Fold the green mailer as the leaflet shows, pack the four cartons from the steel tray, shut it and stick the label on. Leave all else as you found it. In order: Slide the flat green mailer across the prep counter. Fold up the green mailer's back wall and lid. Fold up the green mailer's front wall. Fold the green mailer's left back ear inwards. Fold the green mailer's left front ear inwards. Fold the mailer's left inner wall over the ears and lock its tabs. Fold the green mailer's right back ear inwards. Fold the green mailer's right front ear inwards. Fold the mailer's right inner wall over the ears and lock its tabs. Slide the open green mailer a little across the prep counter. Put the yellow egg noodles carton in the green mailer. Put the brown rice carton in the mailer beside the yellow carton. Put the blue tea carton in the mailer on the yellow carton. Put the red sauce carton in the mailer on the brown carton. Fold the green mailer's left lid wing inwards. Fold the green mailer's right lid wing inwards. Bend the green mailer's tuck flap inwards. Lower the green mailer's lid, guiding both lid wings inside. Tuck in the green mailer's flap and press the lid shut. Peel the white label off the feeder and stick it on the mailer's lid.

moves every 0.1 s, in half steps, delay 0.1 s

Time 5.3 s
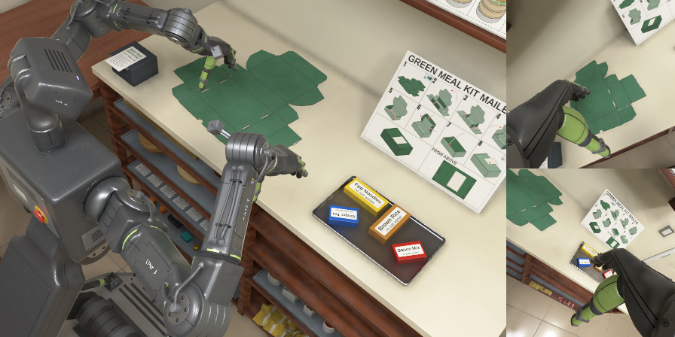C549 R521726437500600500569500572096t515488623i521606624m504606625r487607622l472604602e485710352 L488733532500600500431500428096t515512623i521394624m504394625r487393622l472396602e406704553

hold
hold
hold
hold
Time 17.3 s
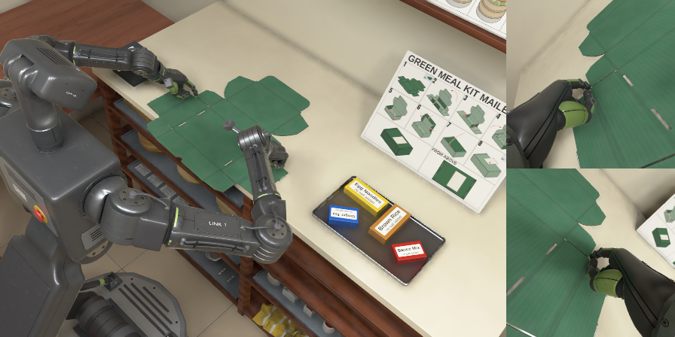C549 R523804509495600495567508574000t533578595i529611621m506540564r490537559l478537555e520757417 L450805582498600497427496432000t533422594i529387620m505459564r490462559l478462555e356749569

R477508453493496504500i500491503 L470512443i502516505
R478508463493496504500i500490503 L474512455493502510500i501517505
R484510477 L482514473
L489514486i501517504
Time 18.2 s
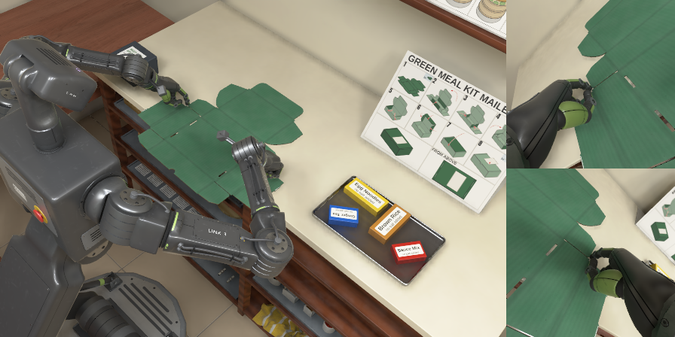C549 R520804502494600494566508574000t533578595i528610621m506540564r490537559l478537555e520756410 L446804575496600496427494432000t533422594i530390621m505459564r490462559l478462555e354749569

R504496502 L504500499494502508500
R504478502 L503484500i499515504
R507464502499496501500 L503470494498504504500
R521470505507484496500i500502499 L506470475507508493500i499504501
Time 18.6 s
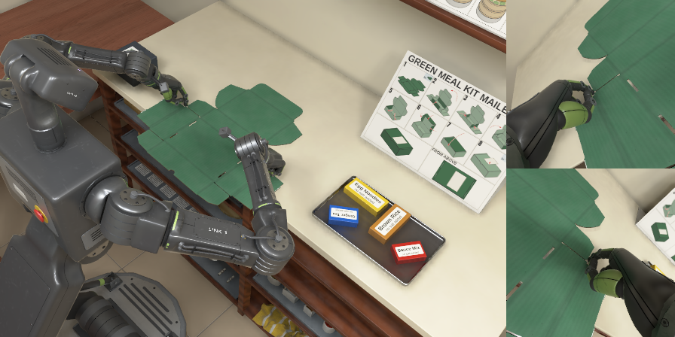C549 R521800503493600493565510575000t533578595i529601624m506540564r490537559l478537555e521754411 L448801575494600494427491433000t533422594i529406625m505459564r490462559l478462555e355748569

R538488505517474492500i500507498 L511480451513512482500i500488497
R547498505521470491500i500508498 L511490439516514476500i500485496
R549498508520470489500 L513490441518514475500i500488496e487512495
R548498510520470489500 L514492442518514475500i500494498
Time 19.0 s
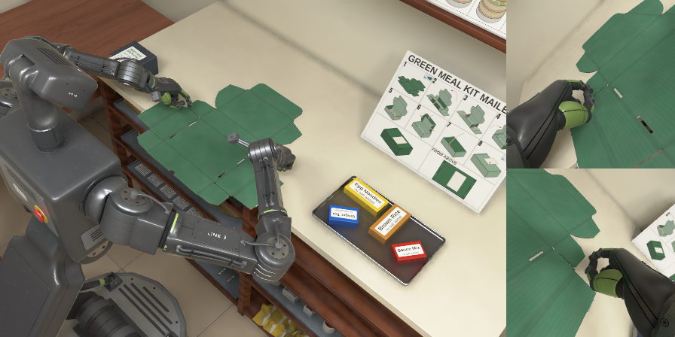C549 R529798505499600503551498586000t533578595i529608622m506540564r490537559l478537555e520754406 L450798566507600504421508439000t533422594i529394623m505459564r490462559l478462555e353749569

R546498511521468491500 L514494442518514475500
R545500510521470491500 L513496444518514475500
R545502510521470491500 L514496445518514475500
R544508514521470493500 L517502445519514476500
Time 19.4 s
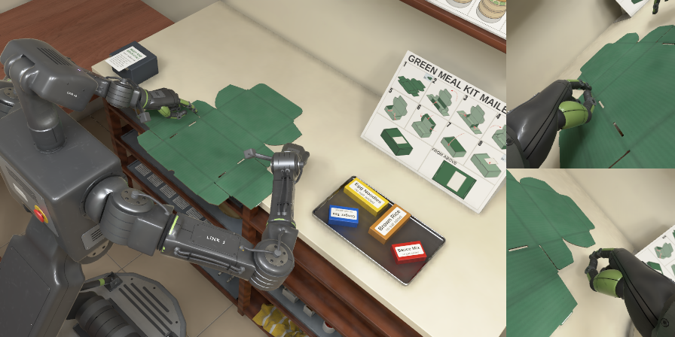C549 R540799508504598518529481594000t533578595i529609622m506540564r490537559l478537555e519754401 L455797554526595516419531450000t533422594i529390621m505459564r490462559l478462555e352754567

R542512518523470495500 L521510447520514478500
R539516521524470496500 L525516448520514478500e520544486
R536516524526470498500 L525518451520514478500
R535518525524470499500 L525520451520514481500
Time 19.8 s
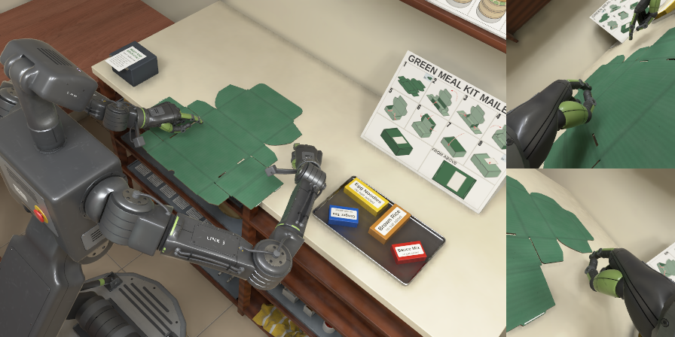C549 R549802513500594535507465593000t533578595i529609622m506540564r490537559l478537555e519757404 L461799543543586526421550465000t533422594i529390621m505459564r490462559l478462555e355763564

R533518523523470498500 L525520451520512481500
R532516522523472498500 L522518457520512481500
R529514519520476498500 L519518462517512483500
R519510515514482498500 L515512472513508488500e514522486
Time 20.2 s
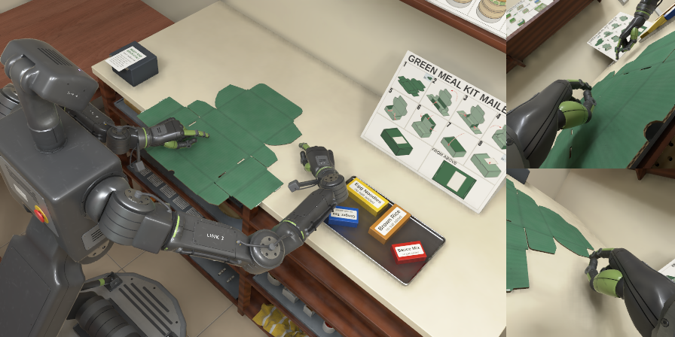C549 R557806519490586551486448584000t533578595i529609622m506540564r490537559l478537555e515768423 L467803533558574534427566482000t533422594i529390621m505459564r490462559l478462555e360776558

hold
R500498500501498499500 L500498497
hold
hold
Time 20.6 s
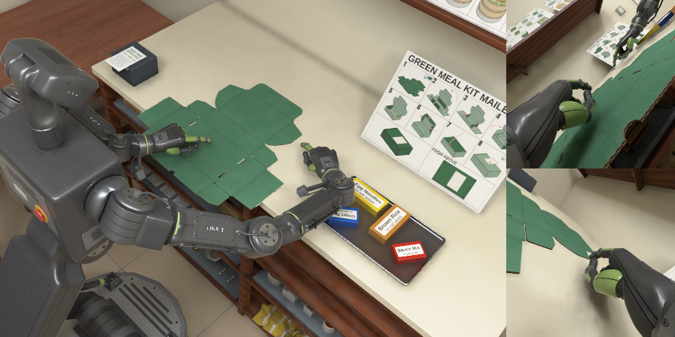C549 R558807520488584553482445582000t533578595i529609622m506540564r490537559l478537555e515768428 L468804531561571535429568485000t533422594i529390621m505459564r490462559l478462555e361777558

hold
hold
R499498501 L496500504
L496500504
R496496501
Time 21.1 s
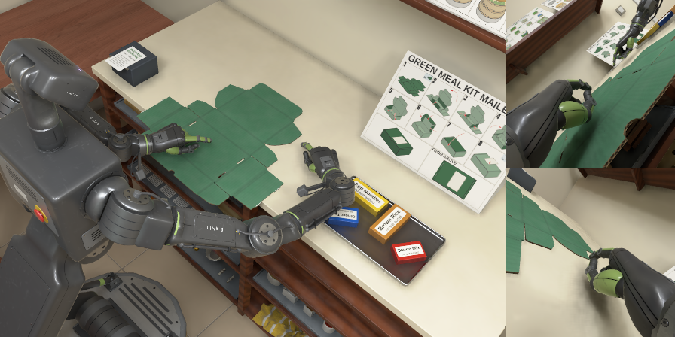C549 R558807520488584553482446582000t533578595i529609622m506540564r490537559l478537555e515767428 L468804532561571535429568485000t533422594i529390621m505459564r490462559l478462555e361777558

hold
hold
R491498503 L499508499501500499500
R486500508500498500500 L499520499503500497500
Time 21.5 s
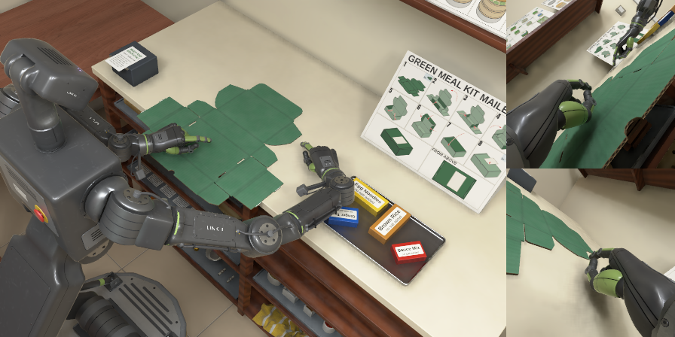C549 R557807520488584553482446582000t533578595i529609622m506540564r490537559l478537555e515768428 L468805532561571536429569485000t533422594i529390621m505459564r490462559l478462555e360777557

R483500511 L499526499
R484498512500496500500 L499524499502500496500
R484498512 L499524499
R484498512501496499500 L499524499501500499500
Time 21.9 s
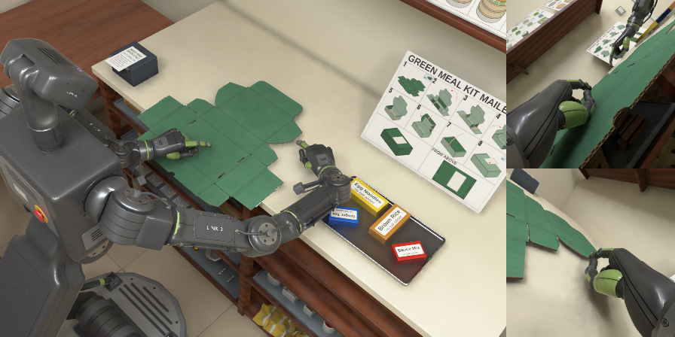C549 R554807523487584553481446582000t533578595i529609622m506540564r490537559l478537555e514768429 L468811532562569536430570486000t533422593i529390621m505459564r490462559l478462555e360780555

R489500505 L499516499501500499500
Lt500501502
hold
Lt501502503
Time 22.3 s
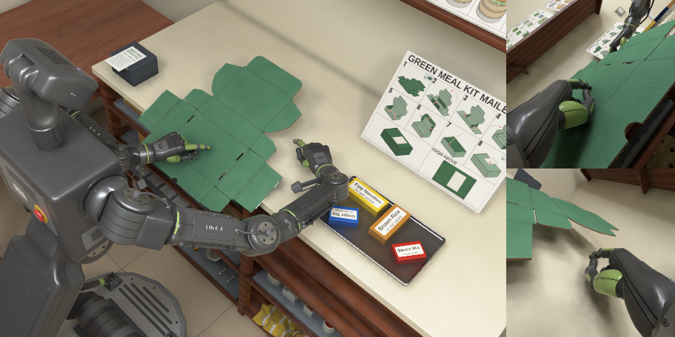C549 R553808524487584553479445581000t533578595i529609622m506540564r490537559l478537555e514769430 L468813531563568537431571486000t532420593i529389621m505459564r490462559l478462555e359781554

R496498504 Lt501503503
R478498521500498500500 Lt501503504i500501500
R462496539500496500500
R454496547500494500500e497500523 Lt501503504
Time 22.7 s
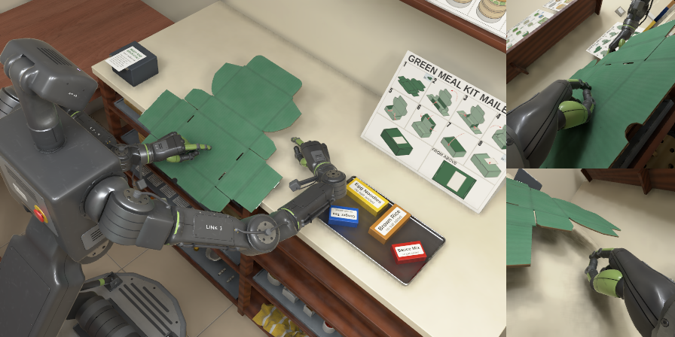C549 R549808528486584553478445581000t533578595i529609622m506540564r490537559l478537555e513769431 L468813531563568537431571486000t533421594i529390621m505459564r490462559l478462555e359781554

R453498550500494500500 Li500502501
R452498548500494500500 Lt501503503
R455498546500494500500 L499502499500500503500
R468496530500494500500 L499502499491500511500t500504503
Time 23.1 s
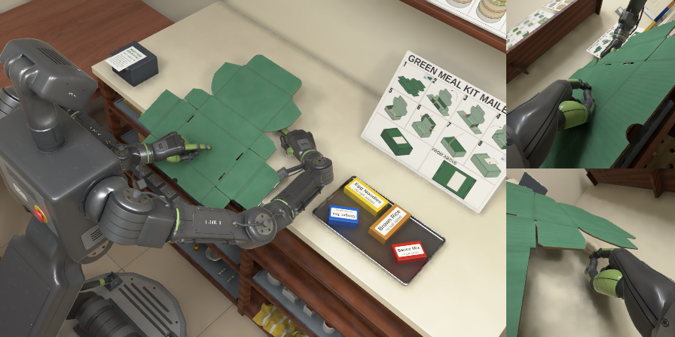C549 R539808539483584552475445580000t533578595i529609622m506540564r490537559l478537555e511770437 L468813531563569537431571486000t533421594i529390621m505459564r490462559l478462555e359781554

R481496515503494500500 L499502499483500519500e511478517
R491496505503496500500 L497500500478500523500
R491496505503496500500i499501499 L497502500478500526500
R493496504503498500500 L499500501481500529500t500501501i500505502
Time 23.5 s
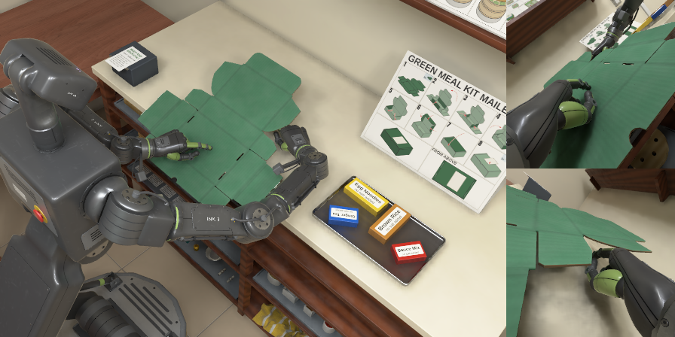C549 R537807541481583553472444578000t533578595i529609622m506540564r490537559l478537555e510770440 L468812531554579527423560478000t533424596i529387620m505459564r490462559l478462555e361778557

R493496504504500502500 L501498501484500535500i501506503
R493494501504500502500 L503498503485500536500t500498498
R493494501504500502500 L503500503485500536500i501508503
R494496500 L501504501483498538500t500498498i500508503e545456521
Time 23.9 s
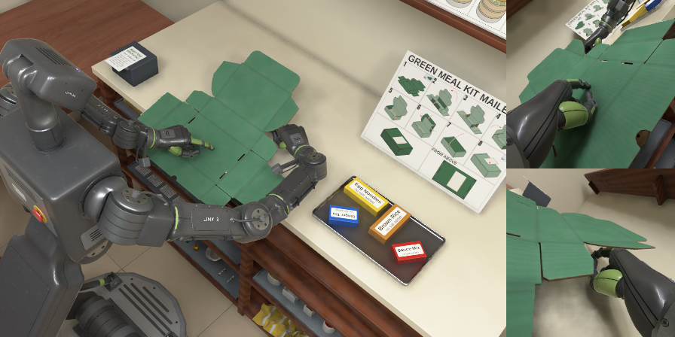C549 R535807542480581555473441576000t533578595i528610621m506540564r490537559l478537555e510771440 L467810530536592515412539472000t533423596i529386620m505459564r490462559l478462555e367769562

R496496501503500500500 L503506503483498541500i500508503
R497496500506500500500 L501508504483500541500i500510504
R496494501i501500500 L500510503485500539500i500510504
R497496500503500500500 L499512501489500529500i500511504
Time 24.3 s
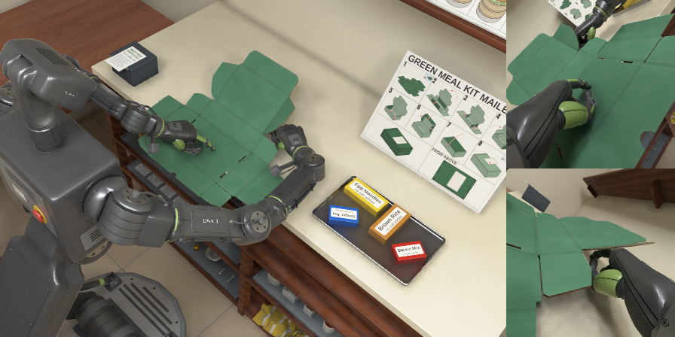C549 R534807542479579558473439574000t533578595i528610621m506540564r490537559l478537555e509772439 L467807530517598505406517469000t533422595i529387620m505459564r490462559l478462555e374761566

Li499511504
Li499511504
L494520497
R496492498500498500500 Li499511504
R489472491504486502500i500501500 L494522497
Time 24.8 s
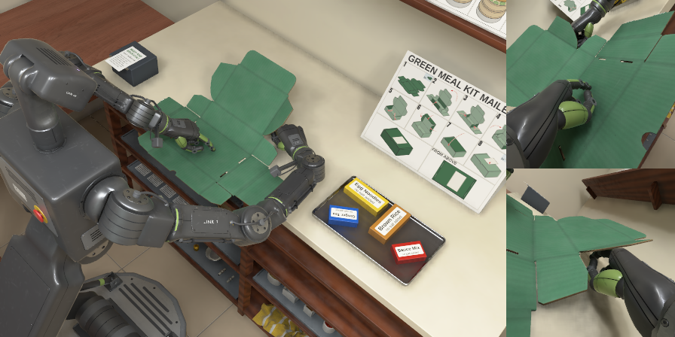C549 R534806542479579558473438574000t533578595i529609621m506540564r490537559l478537555e509772439 L468807530514599503406514469000t533422595i529389621m505459564r490462559l478462555e375760566

R479448484508472503500 L493524498
R472444479503466500500 Li500511503
R468454475493466496500i501501500
R464466476488468490500 Li499512503
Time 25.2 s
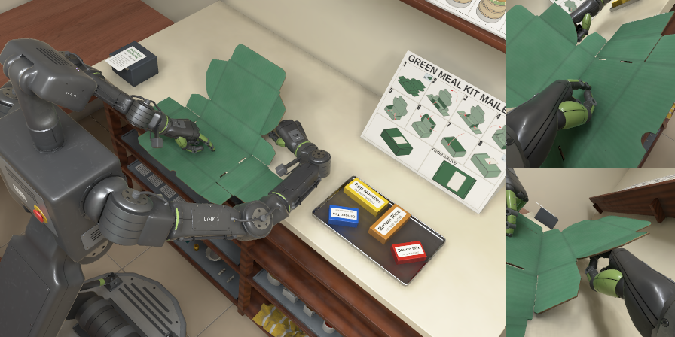C549 R529797539467577555460436565000t533578595i528610622m506540564r490537559l478537555e511767442 L468807530515599503406515469000t533422595i529389621m505459564r490462559l478462555e374760566

R458474476482470487500e517468498 Li499513504
R453486476478474482500i501501499e516472488 L493524496500498511500
R450498479478480480500i501500500e513482482 L493524496501498507500
R447506479478488480500 L492526497503500500500
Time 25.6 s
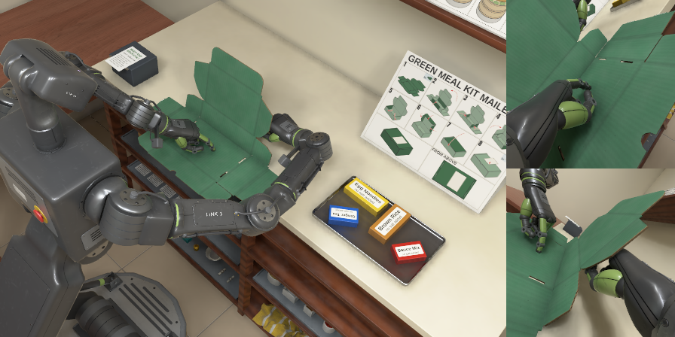C549 R520793533466587536440450563000t533578594i529610621m506540564r490537559l478537555e514762439 L468807530516599504407516468000t533422595i529389620m505459564r490462559l478462555e374761565

R447510476479494481500i500499500 L490528498503502494500i499514505
R451510472486498486500 L492528500506504489500
R455514471490498490500i499500500 L493528501506506486500
R460520472492500491500 L494524500504506490500
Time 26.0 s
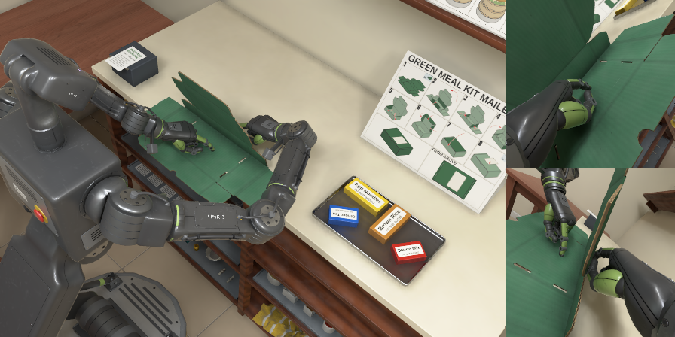C549 R510795527476594523432467566000t532578594i529609621m506540564r490537559l478537555e517762431 L468809531528596508409530471000t533422595i529389621m505459564r490462559l478462555e367766564

R469518479494500494500 L494520500
R501500501500500500500i501500500 L496516498501502504500
R535482528507502507500i502500500 L496514498500500506500
R554484540512504510500i502499500 Li500514504
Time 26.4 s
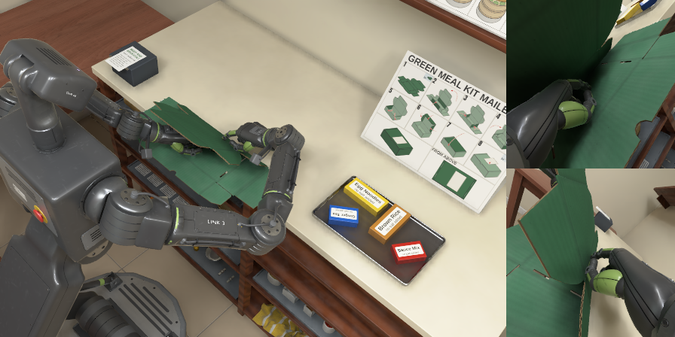C549 R506798525479596521432470567000t533578594i527610621m506540564r490537559l478537555e517763429 L468810531534593509410536474000t533422595i528389621m505459564r490462559l478462555e365767563

R557496537514508512500
R560510528514514512500e491502534 L494514497i499515504
R562520516512518510500e492502521
R560522493508520506500
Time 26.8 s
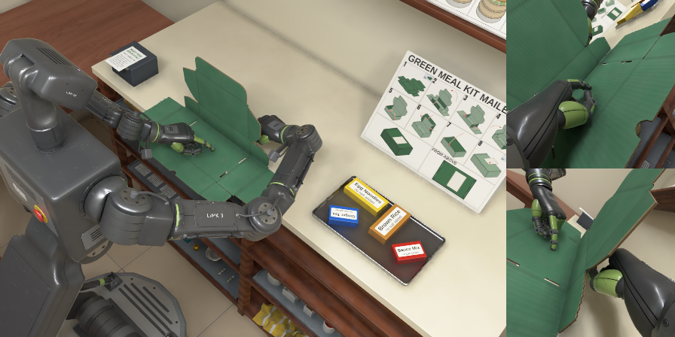C549 R520798533471590532441457568000t533578594i529609621m506540564r490537559l478537555e514763439 L468810531535593509411536474000t533422595i529389621m505459564r490462559l478462555e365768563

R553516474506520503500
R552510459503520500500
R549502447501520499500
R548492435499520499500
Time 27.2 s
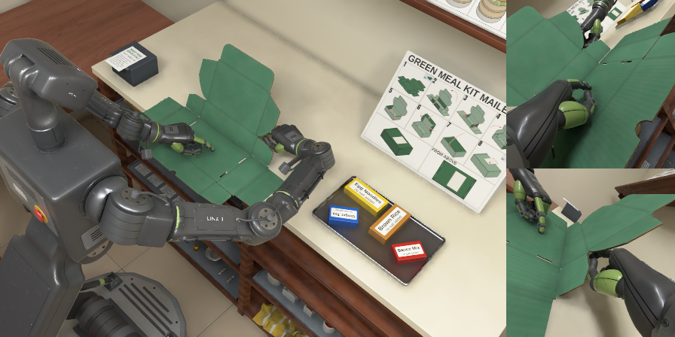C549 R532801527475588539452453574000t533578594i529609621m506540564r490537559l478537555e515765430 L468810531535593510411536474000t533422595i529390621m505459564r490462559l478462555e365768563

R543482426496520498500
R537476420494520497500 Li499515504
R526474420494520497500e509476405
R495478422493522498500
